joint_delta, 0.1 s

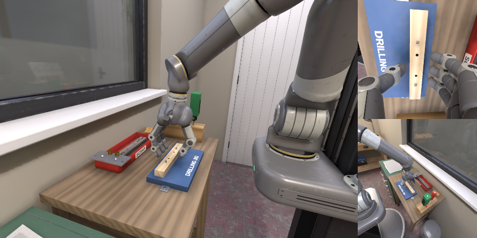R joints -88 36 -91 133 30 63 -50, 436 70 908, 7 0 -100, 100 0 7, 45, tips 0 -35 176, 30 34 178, 0 34 178, -30 34 178. Torso joints 674. Camera 242 616 1200, 29 -91 -29, -95 -32 5

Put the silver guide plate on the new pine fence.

R476482481473460509480523t500488500i500511500m500511500r500511500
